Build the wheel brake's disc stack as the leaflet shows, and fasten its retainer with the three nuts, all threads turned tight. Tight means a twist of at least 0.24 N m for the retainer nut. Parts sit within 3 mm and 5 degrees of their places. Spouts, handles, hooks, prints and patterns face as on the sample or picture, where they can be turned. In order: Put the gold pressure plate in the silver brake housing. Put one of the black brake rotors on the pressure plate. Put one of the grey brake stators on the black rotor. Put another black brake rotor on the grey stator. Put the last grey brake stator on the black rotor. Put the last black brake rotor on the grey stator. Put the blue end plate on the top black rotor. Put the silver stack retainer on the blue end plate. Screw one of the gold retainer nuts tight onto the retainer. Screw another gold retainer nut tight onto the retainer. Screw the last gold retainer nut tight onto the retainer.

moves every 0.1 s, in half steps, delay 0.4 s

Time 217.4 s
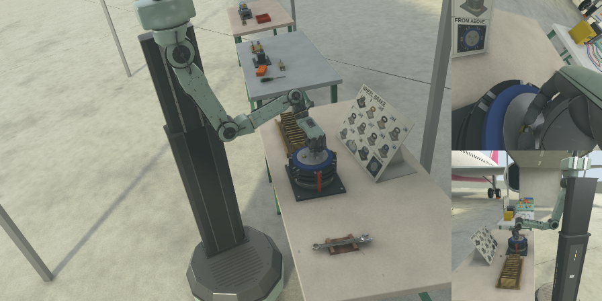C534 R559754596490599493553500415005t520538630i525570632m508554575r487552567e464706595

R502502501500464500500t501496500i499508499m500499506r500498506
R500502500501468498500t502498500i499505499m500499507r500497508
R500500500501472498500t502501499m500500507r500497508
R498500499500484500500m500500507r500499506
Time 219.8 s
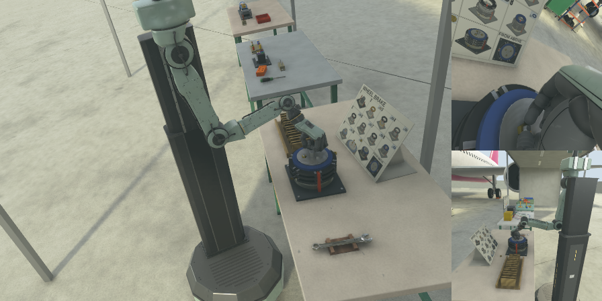C534 R559755595493599490583500445003t522539628i524570631m508553586r487549576e453708591

Rt501510496i502490495m500500499r500500499
hold
Rt501511495i502489494m500500499r500500498
hold
Rt501512495i502488493m500500499
R497500500500504500500
R497500500500508500500t502513494i503486492m500500498
R497502500500510500500
R497500500500510500500t502514494i503485492r500501499
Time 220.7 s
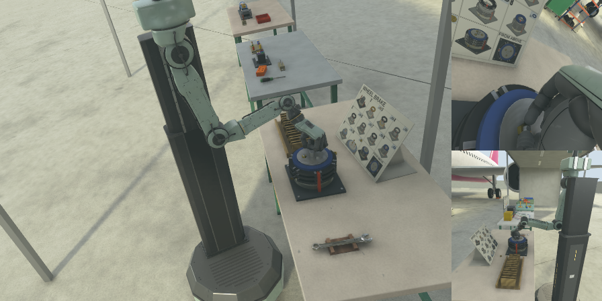C534 R559755595493599490584500445003t522539629i524570631m508553582r487550572e453708591

R499500502500512500500
R499502502500512500500t502515493i502484491m500500499r500501498
R497502500500512500500
R497502500500512500500t504516492i503483490m500501499
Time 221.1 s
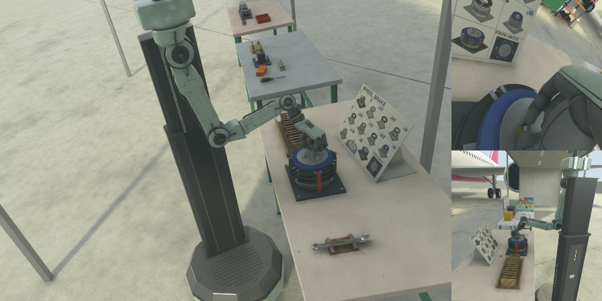C534 R559755595493599490580500440003t522539629i525570631m508553580r487550572e455708591

R496502499500512500500
R497502500500512500500t504517491i502482489m500501499
R500502503500514500500
R500502503500514500500t503518490i499482488m500500499r500500499
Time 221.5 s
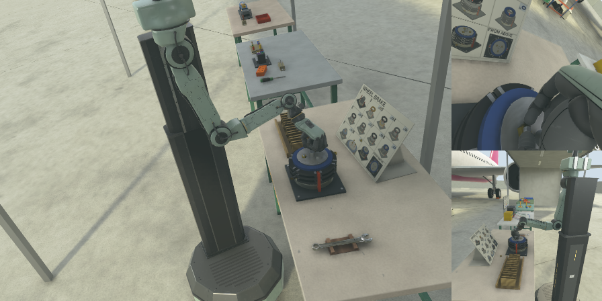C534 R559755596492599491575500434003t520539629i524570631m508553580r487551570e457708592

R500502503500512500500
R499502502500512500500t505519489i500480487m500500499
R497502500500512500500
R496502499500514500500t507521489i502479487m500500499r500501499
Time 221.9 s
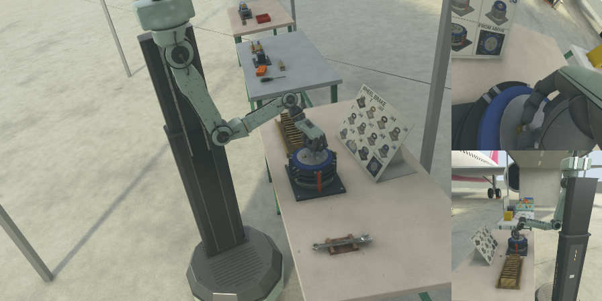C534 R559755595491599492568500427003t521539629i528569631m508554579r487551570e459707593

R496502499499514502500t508522488i502479486m500500499
R496502499499514502500
R496502499500512500500
R494502498500510500500
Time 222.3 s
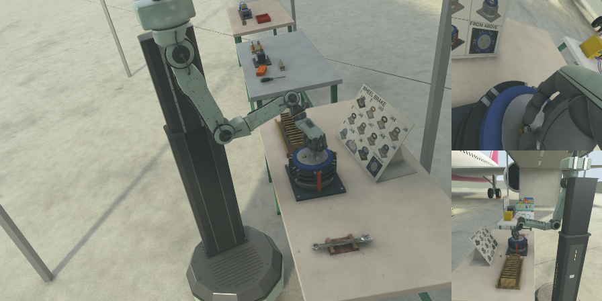C534 R559755596491599493562500422004t518539629i527570632m508554578r487551569e461707594

R494502498500508500500
Rt511523487m500500499r500500499
hold
hold
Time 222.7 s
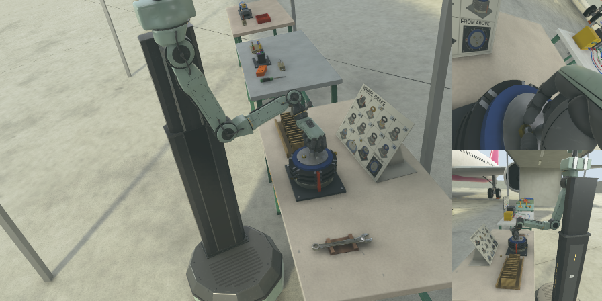C534 R559755596490599493556500417004t517539629i526570632m509554577r487552568e463706595

R494500498t506512495i501488494
R494498498t499500500i500499500m500500501r500500501
R494494498t500499500i500501500
R494488498500500500500
R497478500500492500500t500498500i500501500
R502470504500484500500t501498500i500502500m500500501r500499501
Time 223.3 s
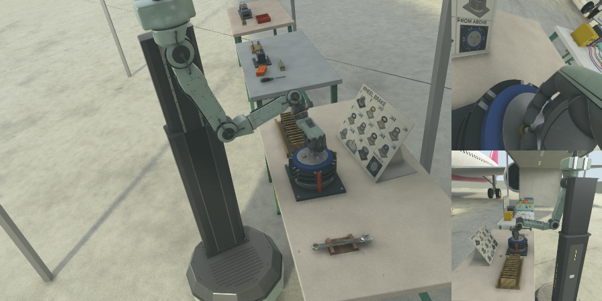C534 R559755596490599493555500416004t517539629i526570632m509554576r487552567e463706595

R512466514500476500500t503495500i499506499m500499506r500498505
R523470526500468500500t504493501i498509499m500498509r500499506
R536490540503464500500t504496500i498507499m499499509r500499507
R546512549504464498500t503499499m499500506r500499506
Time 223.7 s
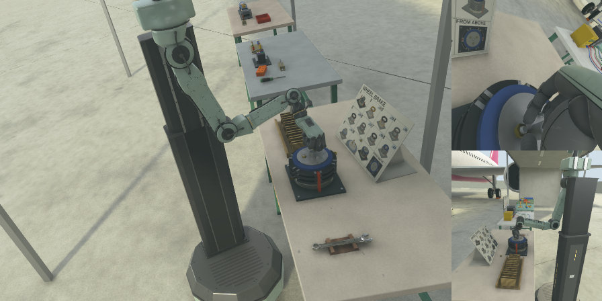C534 R558751596490599493558500418006t517538629i526571632m509554577r487552568e462706595

R551536556504468498500m500501504r500498505
R553558557504470498500r500499503
R551570556505472496500
R548576553507474497500m500500501
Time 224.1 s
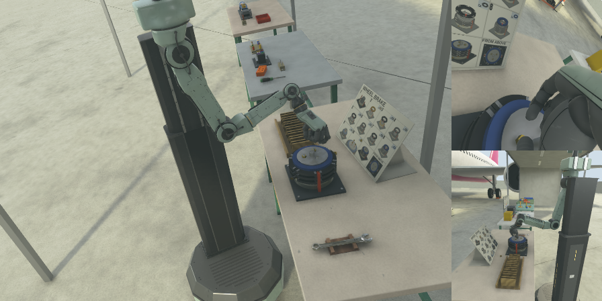C534 R565747602492599492576501435015t521532629i524579631m508552586r487550575e464706596

R547578551508474496500
R546578549506476495500
R544576548509476494500
R542566544509476494500
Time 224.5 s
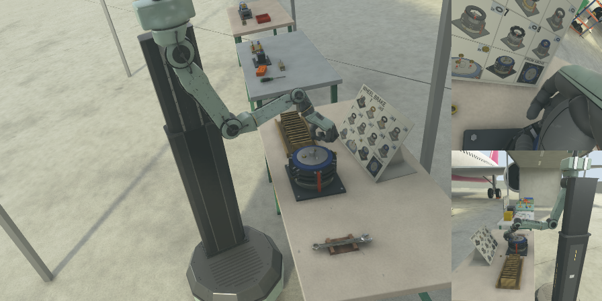C534 R576760615494600493589502454014t522533628i523580631m508553589r487548579e471703599

R531548532508480496500
R519528521506486495500
R509512509
hold
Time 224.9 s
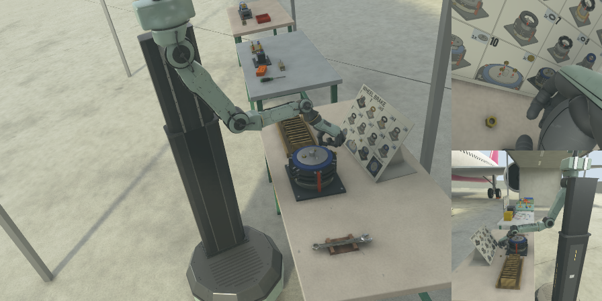C534 R587777626497600497596502471014t522533628i523580631m508553590r487548579e481698603

R498500499
hold
hold
hold
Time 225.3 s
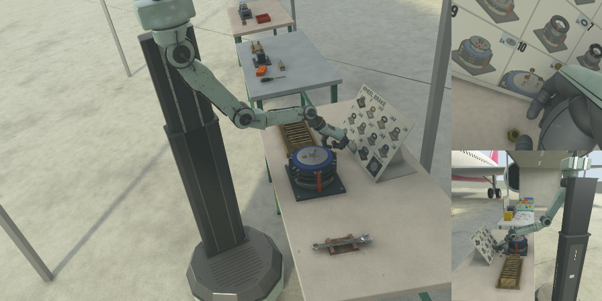C534 R591782630500600499598500480014t522533628i523580631m508553590r487548579e484697603

R500510500
R500520500
R500526500502502501500
R500530500
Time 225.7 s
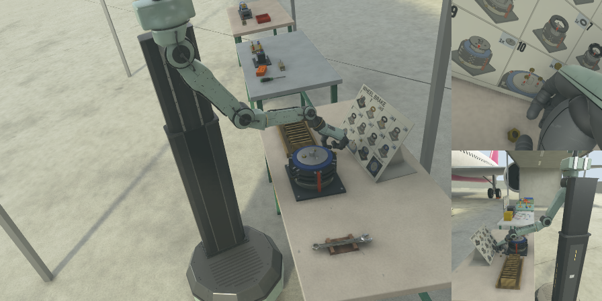C534 R591782630500600500598500480014t522533628i523580631m508553590r487548579e483697603

R500526500
R498520499
R500512500
R500506500
